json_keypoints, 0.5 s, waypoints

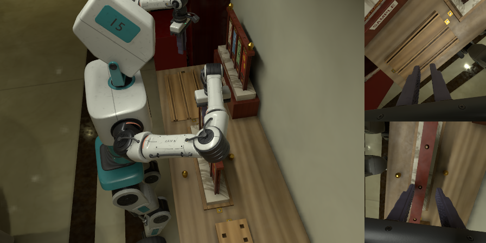R 384 -120 1077, 0 0 -100, 100 -9 0, 46. L 385 340 1112, 0 1 -100, -65 -76 0, 22. Base. Camera 105 -889 2029, 13 64 -76, 96 -26 -6
{"right": {"points": [384.7, -120.4, 1196.9, 351.7, -117.1, 1077.0, 417.2, -123.4, 1076.9]}, "left": {"points": [385.3, 338.9, 1231.8, 371.4, 323.7, 1111.7, 398.6, 355.5, 1111.8]}, "base": [0.0, 0.0, 0.000]}

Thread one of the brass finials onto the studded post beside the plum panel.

{"right": {"points": [467.5, -126.9, 1183.5, 434.7, -129.5, 1063.5, 500.2, -123.7, 1063.5]}, "left": {"points": [385.6, 339.0, 1231.6, 371.6, 323.9, 1111.5, 398.8, 355.6, 1111.7]}, "base": [0.0, -0.1, 0.000]}
